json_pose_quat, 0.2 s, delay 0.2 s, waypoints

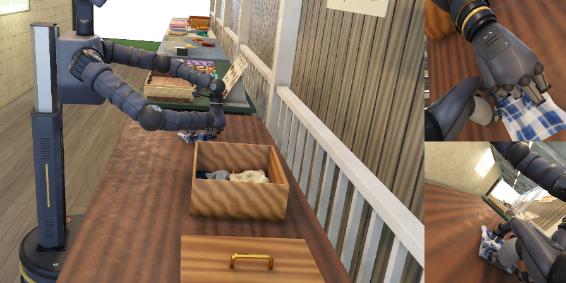R 509 -45 46, -3 48 -88, -9 87 48, 24, tips 15 28 124, 24 66 125, 6 66 125, -10 40 66, -22 39 59. L 599 -34 46, -7 47 -88, -9 87 48, 23, tips 15 -28 124, 24 -66 125, 6 -65 125, -10 -40 66, -22 -39 60. Base. Camera 192 -1923 686, 21 92 -33, 98 -19 8
{"right": {"position": [0.509, -0.045, 0.046], "rotation": [0.002, 0.048, -0.968, -0.247], "gripper": 0.024, "thumb": [0.015, 0.028, 0.124], "index": [0.024, 0.066, 0.125], "middle": [0.006, 0.066, 0.125], "ring": [-0.010, 0.040, 0.066], "little": [-0.022, 0.039, 0.059]}, "left": {"position": [0.599, -0.034, 0.046], "rotation": [0.025, 0.052, -0.967, -0.247], "gripper": 0.023, "thumb": [0.015, -0.028, 0.124], "index": [0.024, -0.066, 0.125], "middle": [0.006, -0.065, 0.125], "ring": [-0.010, -0.040, 0.066], "little": [-0.022, -0.039, 0.060]}, "base": [0.000, 0.000, 0.000]}

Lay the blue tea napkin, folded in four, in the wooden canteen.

{"right": {"position": [0.511, -0.051, 0.063], "rotation": [0.004, 0.048, -0.972, -0.229], "little": [-0.021, 0.039, 0.059]}, "left": {"position": [0.600, -0.031, 0.067], "rotation": [0.024, 0.053, -0.965, -0.257], "thumb": [0.015, -0.027, 0.124], "index": [0.024, -0.067, 0.125], "little": [-0.021, -0.039, 0.060]}}
